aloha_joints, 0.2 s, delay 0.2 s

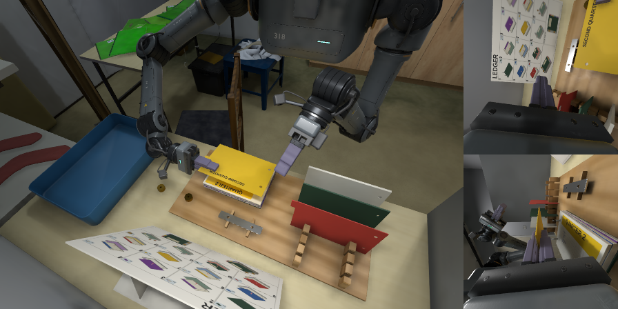R joints 46 55 -76 87 -20 55 -60, 473 -135 118, -1 100 -7, 19 -7 -98, 6. L joints 10 0 -23 134 3 -94 104, 495 78 259, 72 -25 -65, -67 0 -74, 0. Torso joints 412. Base. Camera 817 141 704, -55 -33 -77, -43 90 -7
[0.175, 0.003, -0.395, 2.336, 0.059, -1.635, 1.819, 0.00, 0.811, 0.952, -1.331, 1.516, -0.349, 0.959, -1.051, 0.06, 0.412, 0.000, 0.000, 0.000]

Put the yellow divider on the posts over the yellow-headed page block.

[0.175, 0.003, -0.395, 2.335, 0.059, -1.635, 1.819, 0.00, 0.762, 0.941, -1.324, 1.483, -0.383, 0.970, -0.944, 0.00, 0.412, 0.000, 0.000, 0.000]
